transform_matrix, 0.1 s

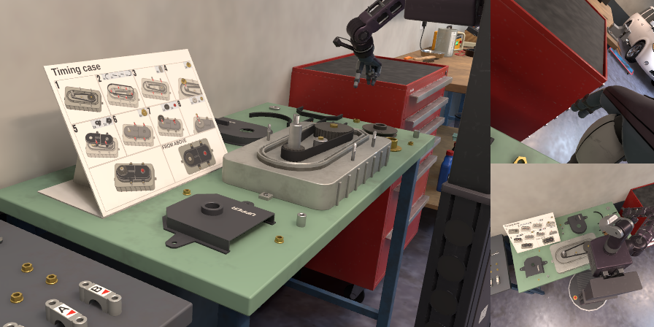R 443 -414 131, 0 0 -100, 0 -100 0, 81, tips 13 -11 103, 20 89 104, 5 90 105, -8 33 56, -18 32 51. Base. Camera -420 1203 455, 60 -73 -33, -75 -66 7
matrix: 1.000 -0.001 -0.002 0.443 -0.001 -1.000 0.002 -0.414 -0.002 -0.002 -1.000 0.131; gripper: 0.081; thumb: 0.013 -0.011 0.103; index: 0.020 0.089 0.104; middle: 0.005 0.090 0.105; ring: -0.008 0.033 0.056; little: -0.018 0.032 0.051
base: 0.000 0.000 0.000

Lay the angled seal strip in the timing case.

matrix: 1.000 -0.001 -0.001 0.443 -0.001 -1.000 0.001 -0.414 -0.001 -0.001 -1.000 0.132; thumb: 0.013 -0.010 0.103; ring: -0.009 0.034 0.055; little: -0.017 0.032 0.051
base: 0.034 0.004 0.097
